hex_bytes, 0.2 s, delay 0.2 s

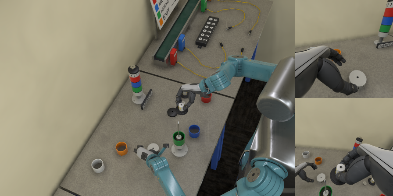R 31 1227 890, -38 86 -34, -67 0 74, 16, tips 14 31 124, 22 63 125, 4 61 125. L -138 1472 809, 20 79 58, 94 0 -33, 70, tips 15 -4 124, 21 -89 125, 4 -90 125. Base. Camera 1554, -8 79 61, 100 10 0

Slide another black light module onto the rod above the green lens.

7F67E0897800800800FC18008008008008008008008008007FD7FC7FD800800800442800800800800800800800800800800800800
